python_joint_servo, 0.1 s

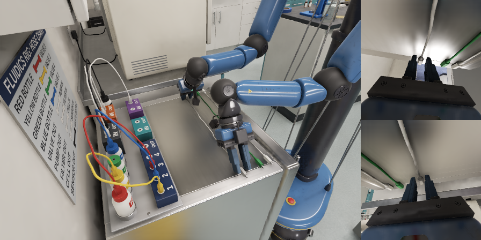R joints -18 18 80 -35 -107 99, 525 -202 18, 0 -58 -82, 100 1 0, 23. L joints -14 16 83 -35 -105 97, 521 234 18, 0 57 -82, -100 -1 -1, 23. Torso joints 711. Base. Camera 795 562 517, -23 -75 -62, -94 34 -7
right.servo_j([-0.308, 0.315, 1.400, -0.611, -1.862, 1.731])
right.gripper.move(0.023)
left.servo_j([-0.244, 0.279, 1.453, -0.615, -1.839, 1.687])
left.gripper.move(0.023)
torso.move(0.711)
base.move(0.000, 0.000, 0.000)

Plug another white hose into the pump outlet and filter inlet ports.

right.servo_j([-0.306, 0.314, 1.399, -0.611, -1.858, 1.731])
right.gripper.move(0.000)
left.servo_j([-0.242, 0.282, 1.448, -0.610, -1.842, 1.683])
left.gripper.move(0.000)
